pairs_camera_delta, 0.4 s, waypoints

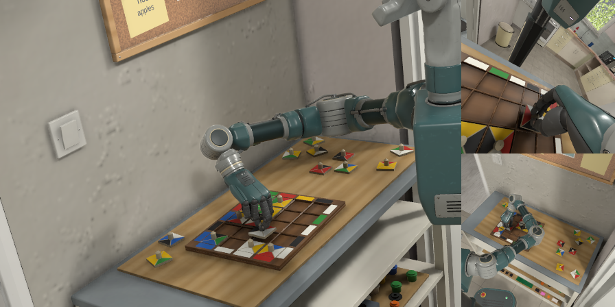R 73 167 1729, 17 92 36, 62 19 -76, 5, tips 15 36 125, 24 54 125, 6 58 125, -10 42 58, -22 41 52. Base. Camera 1691, -16 -92 -37

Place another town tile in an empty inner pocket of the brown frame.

position x=+4 y=+7 z=+4 rotation rx=-0.5 ry=-4.0 rz=-1.3 grip=-5 thumb thumb_x=+0 thumb_y=+8 thumb_z=-2 index index_x=-1 index_y=-3 index_z=-1 middle middle_x=+1 middle_y=-4 middle_z=-2 ring ring_x=+0 ring_y=+0 ring_z=+0 little little_x=+0 little_y=+0 little_z=+0 | base forward=+0 left=+0 turn_left=+0.0
